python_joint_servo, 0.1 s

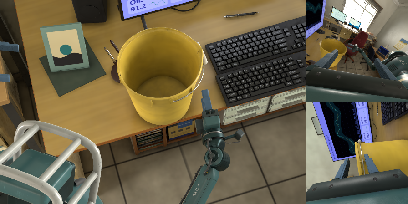R joints 16 -3 3 92 -114 42 26, 616 -107 257, 81 58 -1, 0 -1 -100, 44. L joints -4 59 50 111 -45 84 -23, 342 355 520, 43 -89 -16, -85 -46 26, 110. Torso joints 454. Camera -103 -392 1662, 40 26 -88, 48 -88 -5
right.servo_j([0.281, -0.045, 0.044, 1.597, -1.997, 0.730, 0.462])
right.gripper.move(0.044)
left.servo_j([-0.075, 1.024, 0.881, 1.943, -0.787, 1.462, -0.399])
left.gripper.move(0.110)
torso.move(0.454)

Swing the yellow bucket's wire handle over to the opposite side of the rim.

right.servo_j([0.251, -0.013, 0.085, 1.722, -2.024, 0.802, 0.553])
right.gripper.move(0.084)
left.servo_j([-0.075, 1.023, 0.881, 1.943, -0.788, 1.463, -0.400])
